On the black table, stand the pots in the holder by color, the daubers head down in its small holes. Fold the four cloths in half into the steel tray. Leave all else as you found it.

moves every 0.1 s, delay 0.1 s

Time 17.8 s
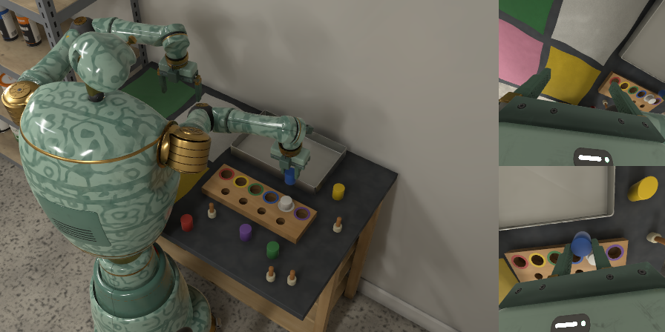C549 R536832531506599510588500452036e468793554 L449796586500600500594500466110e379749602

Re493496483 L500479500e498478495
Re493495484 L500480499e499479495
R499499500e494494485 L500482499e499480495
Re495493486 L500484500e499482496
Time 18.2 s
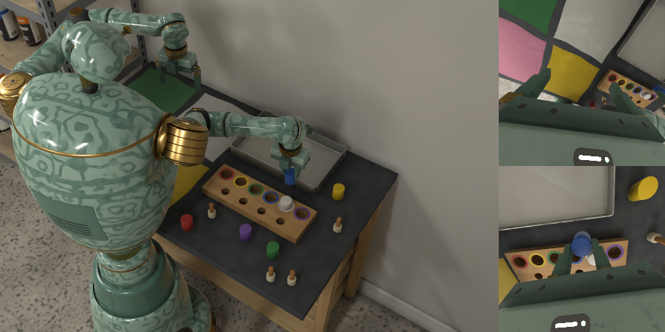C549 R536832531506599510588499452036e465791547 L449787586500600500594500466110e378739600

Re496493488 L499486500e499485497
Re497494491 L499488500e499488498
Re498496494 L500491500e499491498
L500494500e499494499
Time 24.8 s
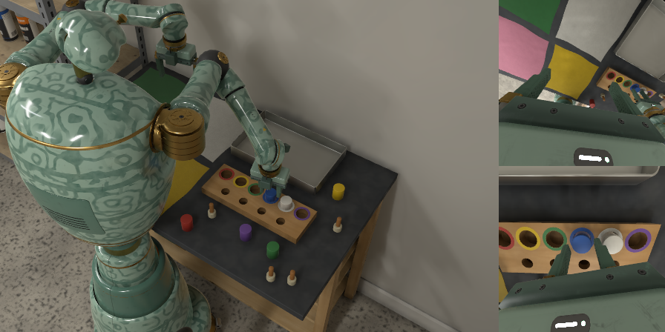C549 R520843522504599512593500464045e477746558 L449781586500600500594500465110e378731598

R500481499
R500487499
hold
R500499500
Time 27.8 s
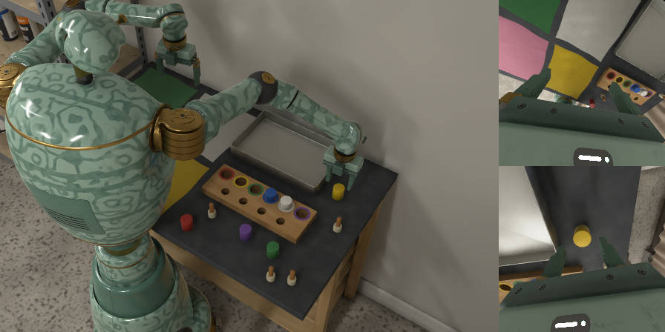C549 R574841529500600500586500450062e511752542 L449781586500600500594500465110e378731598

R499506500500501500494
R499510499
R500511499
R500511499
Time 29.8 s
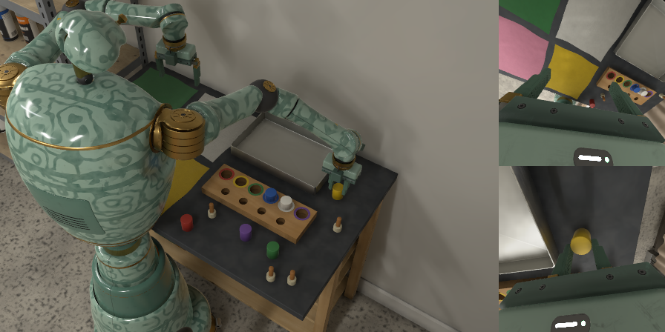C549 R574848528500600500586500449036e512758540 L449781586500600500594500465110e378731598

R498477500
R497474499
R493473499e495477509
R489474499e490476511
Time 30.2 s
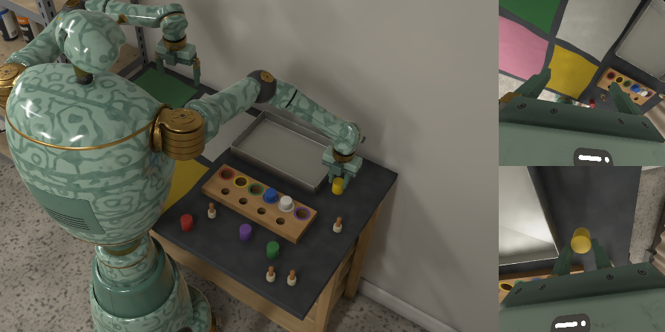C549 R573839528500600501586500449037e511752543 L449781586500600500594500465110e378731598

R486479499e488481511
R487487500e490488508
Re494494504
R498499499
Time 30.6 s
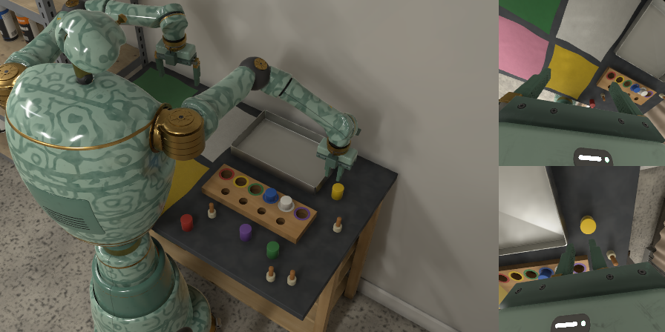C549 R568832529500600501586500449028e507744547 L449781586500600500594500465110e378731598

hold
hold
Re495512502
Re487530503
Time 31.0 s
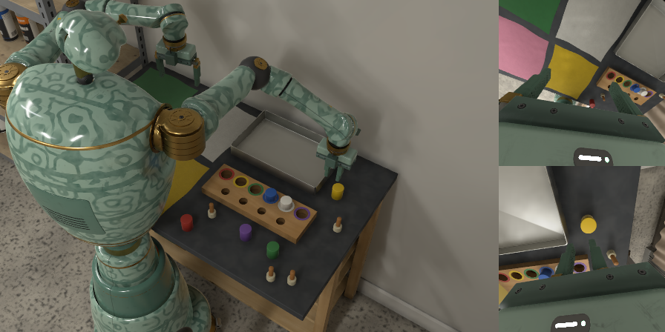C549 R568832528500600501586500449028e506743547 L449781586500600500594500465110e378731598

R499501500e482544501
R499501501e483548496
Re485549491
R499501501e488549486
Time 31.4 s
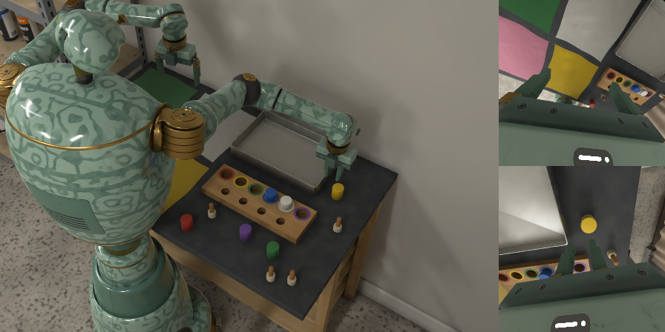C549 R568832528500600500586500449028e500759547 L449781586500600500594500465110e378731598

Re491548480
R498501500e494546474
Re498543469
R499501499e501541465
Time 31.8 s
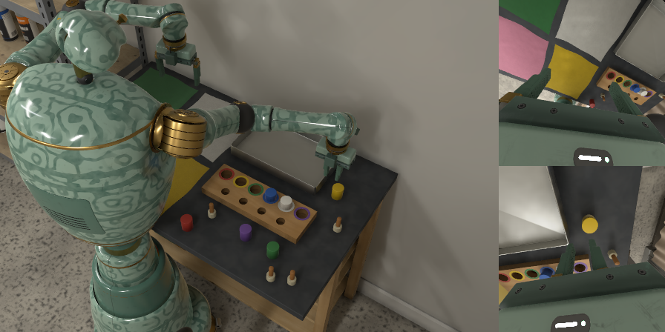C549 R568832529500600500586500449028e496778540 L449781586500600500594500465110e378731598

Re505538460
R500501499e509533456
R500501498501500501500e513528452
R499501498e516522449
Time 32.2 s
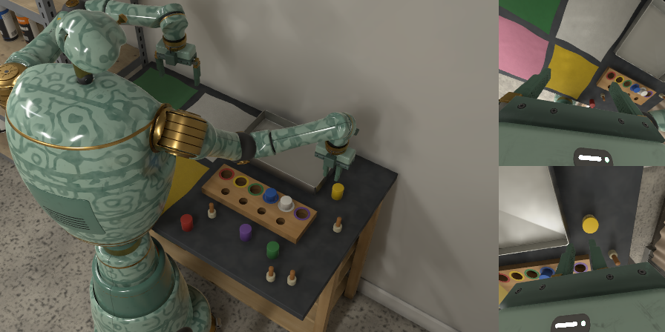C549 R568832529501600500586499449028e497794524 L449781586500600500594500465110e378731598

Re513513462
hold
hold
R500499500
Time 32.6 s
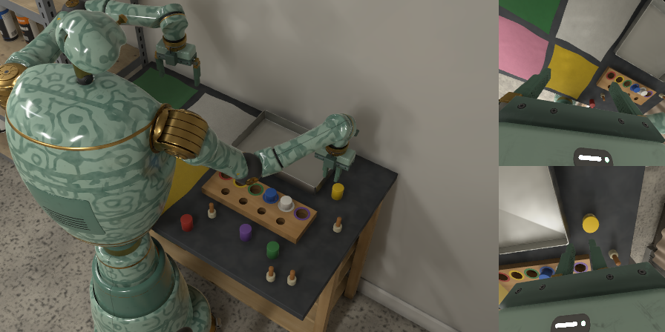C549 R568832528500600500586500449028e502800510 L449781586500600500594500465110e378731598

hold
R501500499500500500511
R504503499
R507507500500501500521
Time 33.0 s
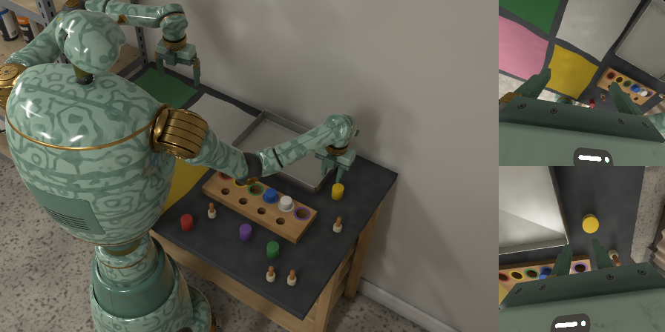C549 R568832528500600501586500449039e502800510 L449781586500600500594500465110e378731598

R511511500
R513513500
R511514500499500500500
R507514500
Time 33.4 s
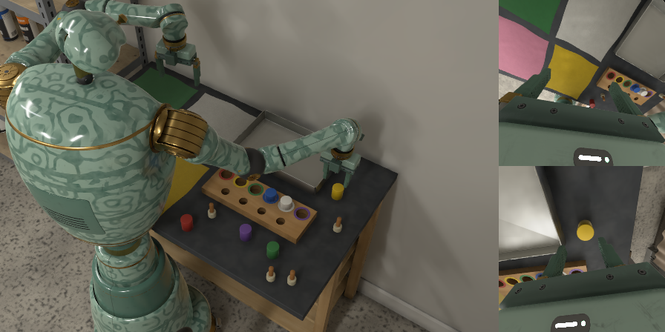C549 R573837528499600501586501448060e504797512 L449781586500600500594500465110e378731598

R504511500
R502508499500500499503
hold
hold
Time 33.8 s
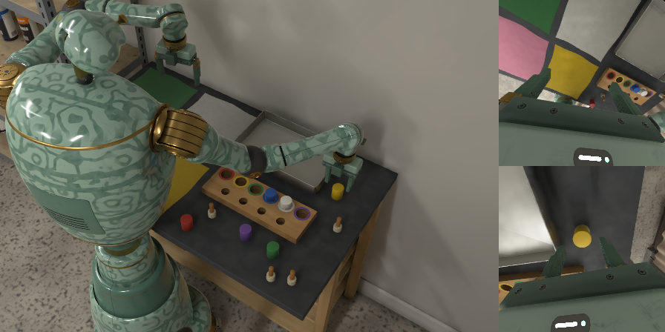C549 R575842529500600500586500448063e505796513 L449781586500600500594500465110e378731598

hold
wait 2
R500503500500500500497
R500506500500500500493
R499508500
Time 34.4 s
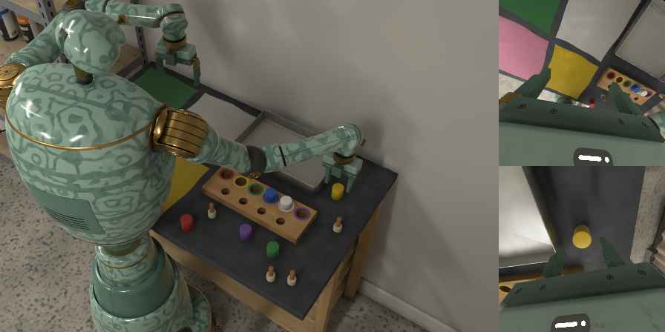C549 R575843529500600500586500449056e504796513 L449781586500600500594500465110e378731598

R499509500501499500500
R500510500
R500509500
R500506500
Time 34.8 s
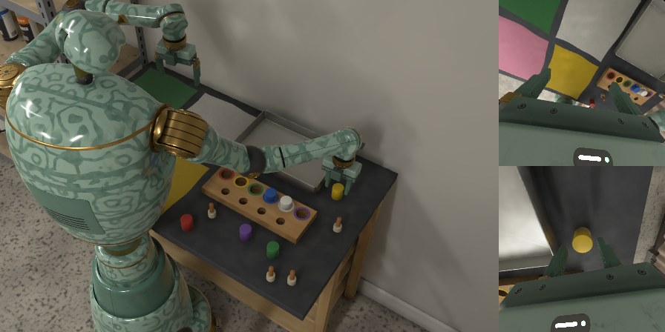C549 R575847529500600500586501449056e504796513 L449781586500600500594500465110e378731598

R500504500
R500502499
hold
hold
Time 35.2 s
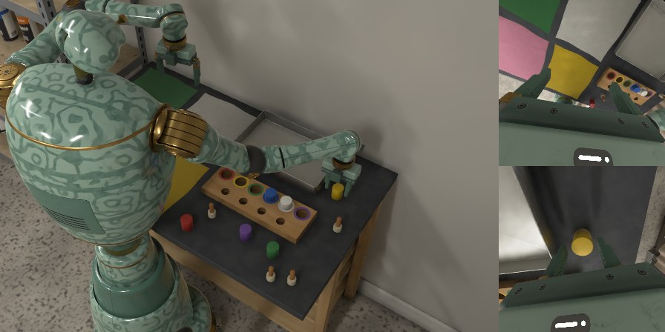C549 R575848529500600500586500449056e504796514 L449781586500600500594500465110e378731598

R499500500500500500462
hold
hold
hold
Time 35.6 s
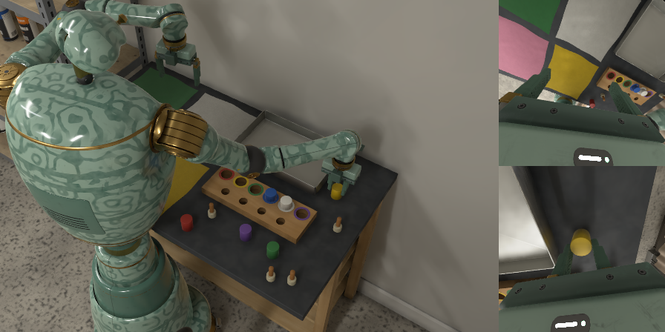C549 R575849529500600500586500449035e504797514 L449781586500600500594500465110e378731598

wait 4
R500495500
R500490500e501501497
R500485500e502501496
R499482499
R496479501
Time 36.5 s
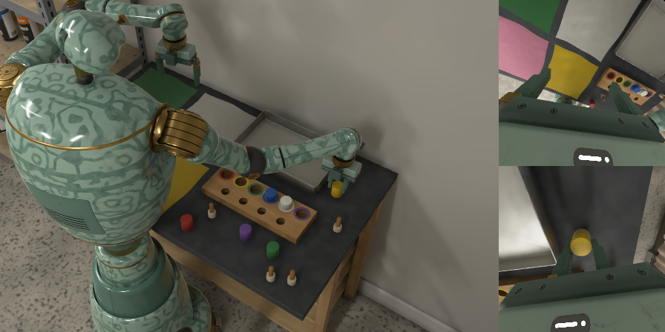C549 R575845529500600500586500449035e504797513 L449781586500600500594500465110e378731598

R493478502
R489481504
R487485505
R487488505
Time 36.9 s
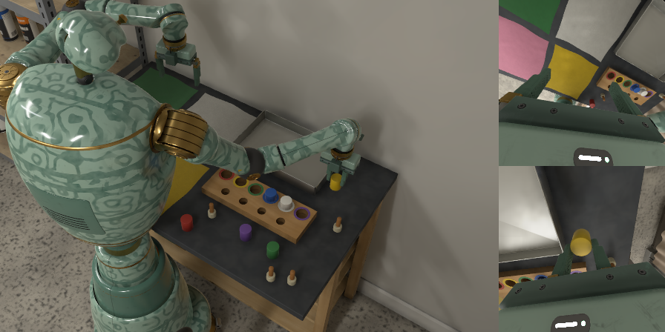C549 R572837530500600500586500449035e503798512 L449781586500600500594500465110e378731598

R489491503
R493495502
R497498501500500500500
hold
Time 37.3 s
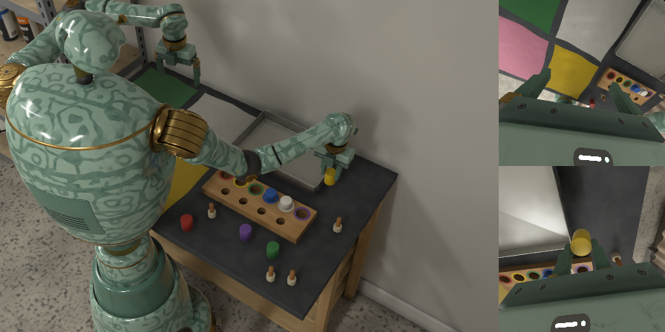C549 R568833531500600500586500449035e501799512 L449781586500600500594500465110e378731598

hold
B499500500
B491500500
R500499499 B477500500
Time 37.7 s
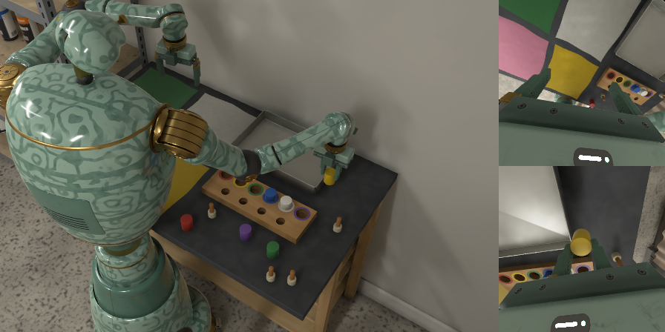C549 R567833531500600500586500449035e501799512 L449781586500600500594500465110e378731598

B461500500
B451500500
B446500500
B448500500
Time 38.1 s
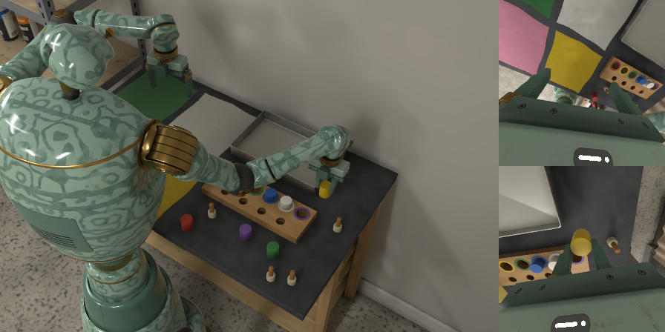C549 R562833515500600500586500449035e496799499 L443781570500600500594500465110e373731584

B457500500
B471500500
hold
hold
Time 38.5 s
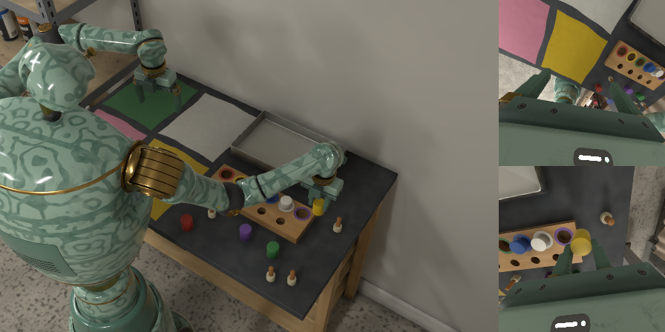C549 R556833500500600501586500449035e490799482 L437781555500600501594500465110e367731568

hold
hold
hold
R499498499 L499498498
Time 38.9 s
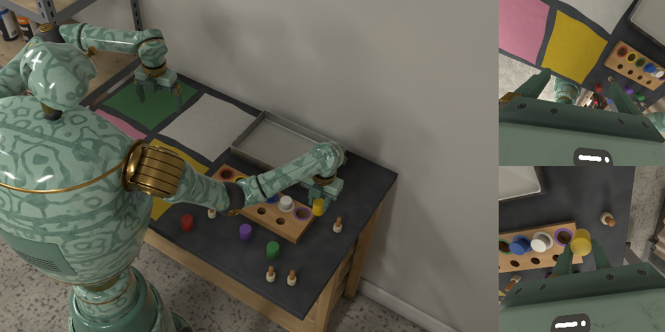C549 R556833501500600500586500449035e489799482 L437781556500600500594500466110e366731567

R500494501e494489516 L500494500e499482498
R500485501e490474528 L500486501e498463495
R499476500e490463530 L499476500e498452492
R499471499e492461525 L499472498e499453491
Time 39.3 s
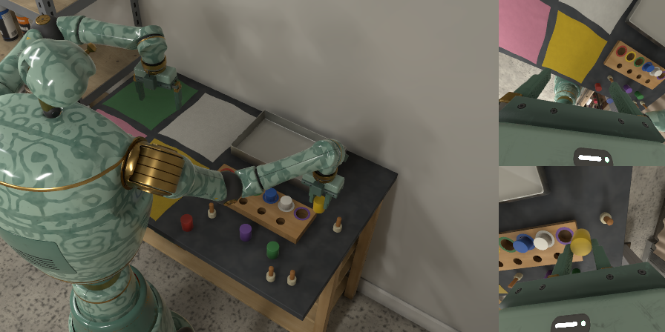C549 R556829501500600501586501449035e487795487 L438777556500600500594500465110e366724566

R499473499e494463520 L500473499e499458492
R500477500e495466515 L500477501e500464493
R500479501e496467512 L500479501e500468494
R500482500e497469509 L499483500e501471494
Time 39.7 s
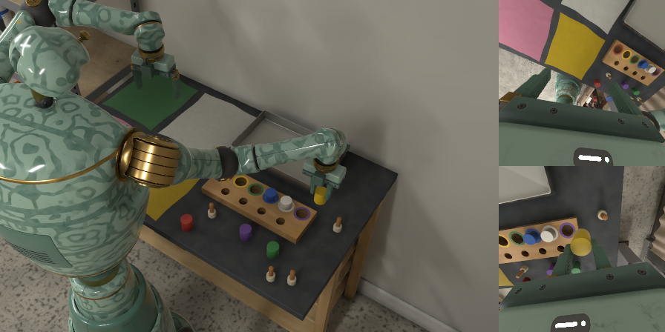C549 R556819501500600500586500449035e485779496 L438766556500600500594500465110e366706563

R500489500e497476507 L499490499e501478496
Re497488505 Le501489498
hold
hold
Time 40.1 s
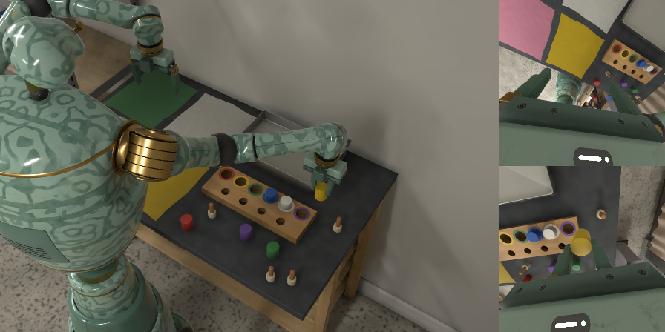C549 R556815501500600500586500449035e484769499 L437763556500600500594500465110e366697561

hold
hold
Re501507491
Re504516479
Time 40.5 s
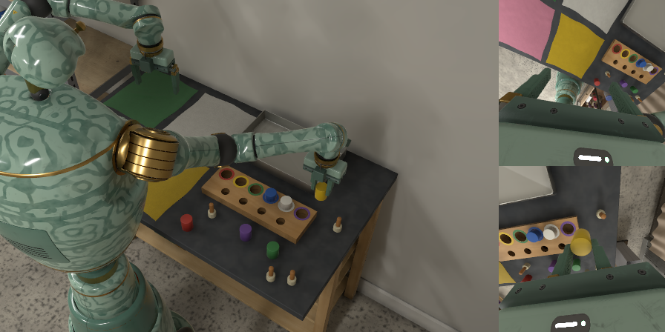C549 R556815501500600500586500449035e484769499 L437763556500600500594500465110e366697561

R499501499e507521470 L500500500
Re509520466
Re511517464
R498500499e512514465
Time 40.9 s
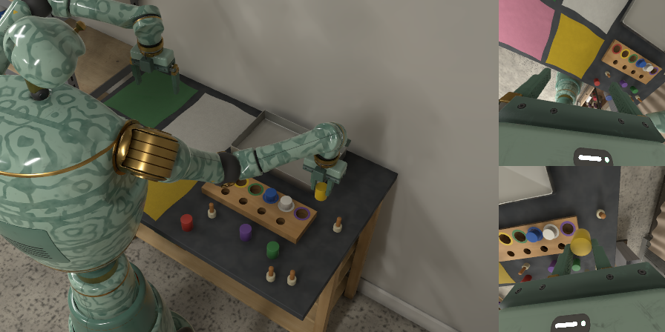C549 R556815501500600500586500449035e487777488 L438763556500600500594500465110e366697561

R493502502e505511476
R487504507501499500500e495508490
R479505512500498500500
R474506516500497500500
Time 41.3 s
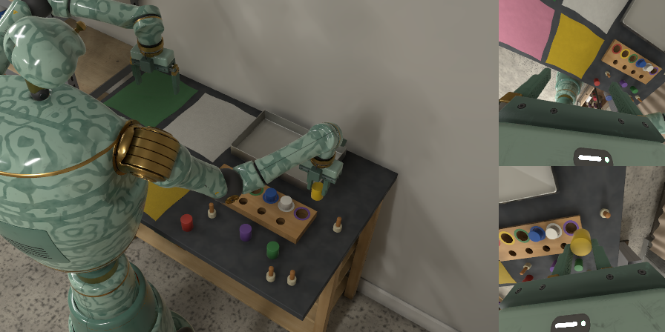C549 R553816503500600500587500450035e488781479 L438763556500600500594500465110e366697561

R468508519500497500500
R465509521500497500500
R462510522500497501500e471509506
R462510523500497501500e472507505
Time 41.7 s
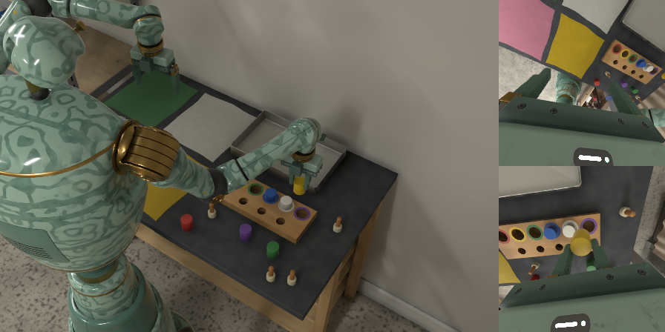C549 R540820511501600500589499454035e478785481 L438763556500600500594500465110e366697561

R462510523500496500500e471506506
R462509523500496500500e470504506
R461510523500497500500e471503506
R462509523500497500500e472501505
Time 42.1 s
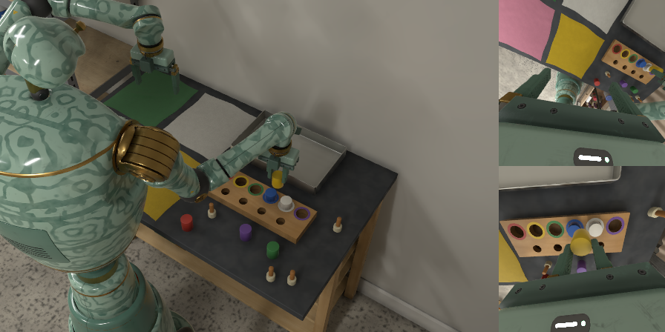C549 R524824521500600500591500458035e466788484 L438763556500600500594500465110e366697561

R462510523500496501500e476502501
R462510522501496501500e478501501
R464512521501497500500e482502497
R467514520500498500500e489504493
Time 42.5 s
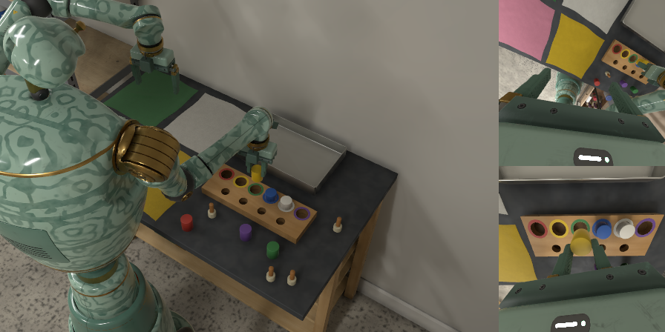C549 R508829531500600500593500463035e455788485 L438763556500600500594500465110e366697561

R473518515500498500500e496505491
R481520510e499504492
R488518506e500503494
R493514504e501502496
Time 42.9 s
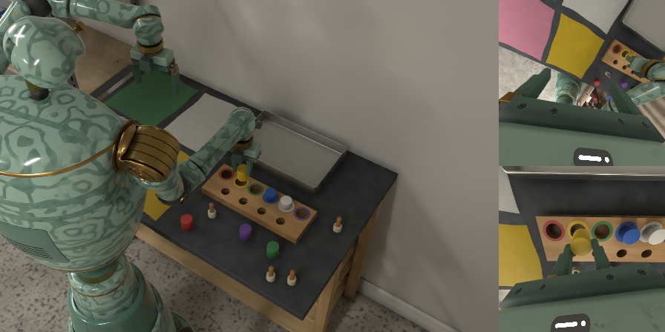C549 R498836537500600500594500465035e452790482 L437763556500600500594500465110e366697561

R496507502e501501497
hold
R500500499
R500500499
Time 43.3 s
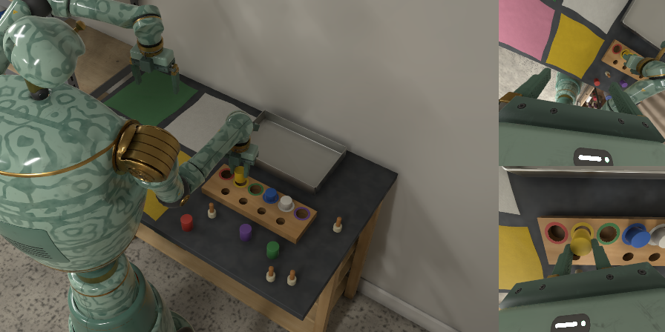C549 R497839538500600501594500465035e452790481 L437763556500600500594500465110e366697561

hold
R500501500
R501502500
R501503500
R500503499
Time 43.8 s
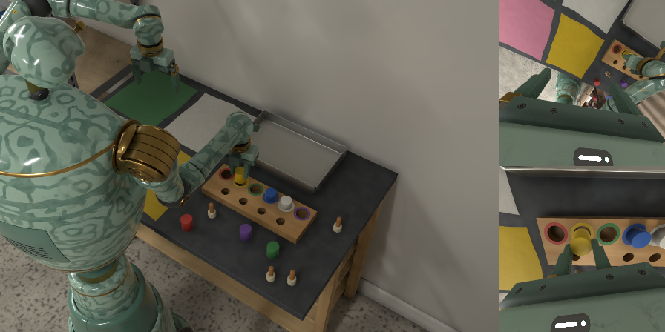C549 R497840538500600500594500465035e452790481 L437763556500600500594500465110e366697561

R500503500
R500504500
R500504500
R499504499
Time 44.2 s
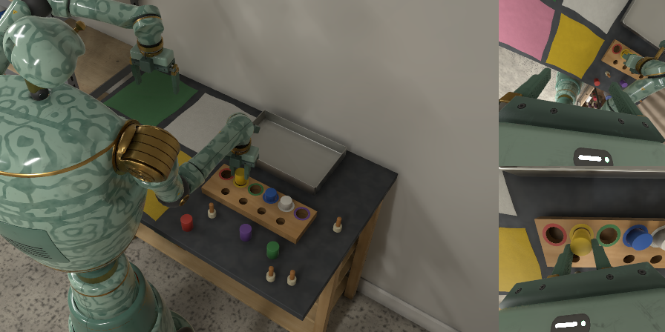C549 R497842538500600500594500465035e452790482 L437763556500600500594500465110e366697561

R500504499
R500505499
R500505500
R500505500
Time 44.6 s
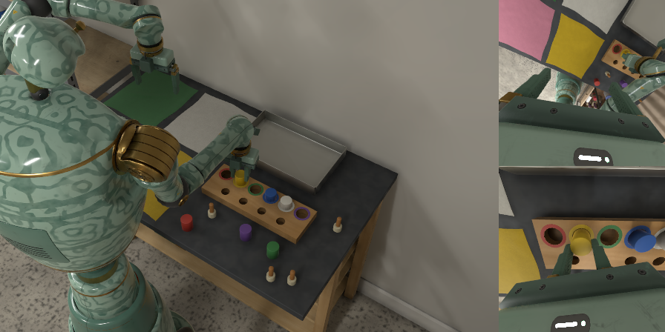C549 R497844538500600500594500465035e452790482 L437763556500600500594500465110e366697561

R499504500
R499504500
R500504500e503501498
R500505500e506502496
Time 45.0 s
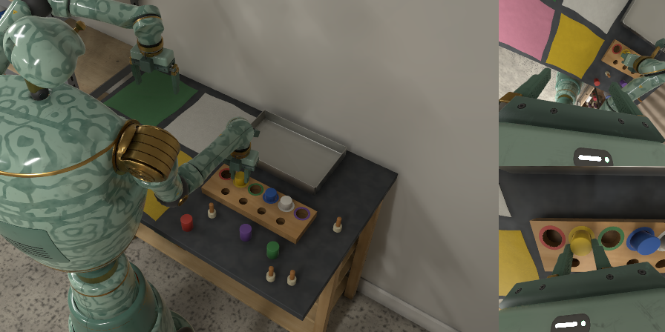C549 R497846538500600500594500465035e451790482 L437763556500600500594500465110e366697561

R500505499e506502496
R500499500
R500499499
hold
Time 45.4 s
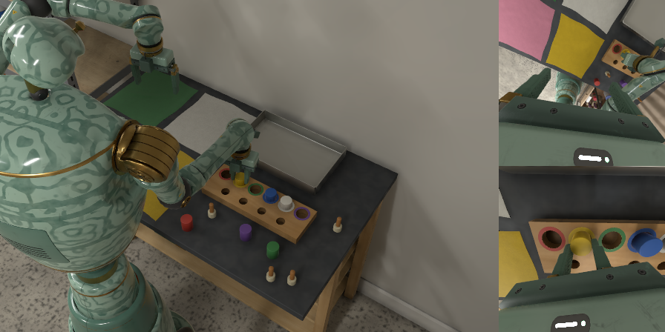C549 R497847538500600501594500465035e453790480 L437763556500600500594500465110e366697561

hold
hold
hold
R500500500500500500511
